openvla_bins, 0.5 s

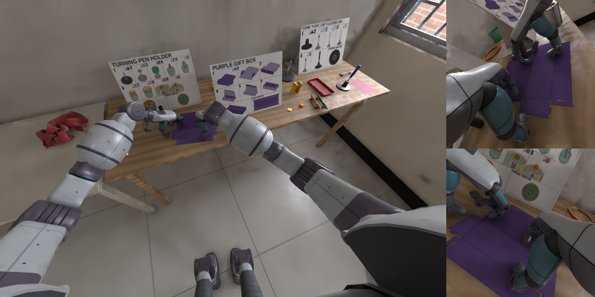R -128 -106 858, -17 57 80, -33 -80 50, 29, tips 24 24 133, 25 92 135, 8 55 93. L -278 -108 853, 6 49 87, -72 63 -31, 29, tips 24 -24 133, 24 -92 135, 8 -54 93. Base. Camera 670, 0 -53 -85

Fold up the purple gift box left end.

128 127 127 128 128 128 66 128 128 128 127 129 128 128 128 128 135 129 133 128 128 128 63 128 128 128 128 128 128 128 128 128 128 128 128
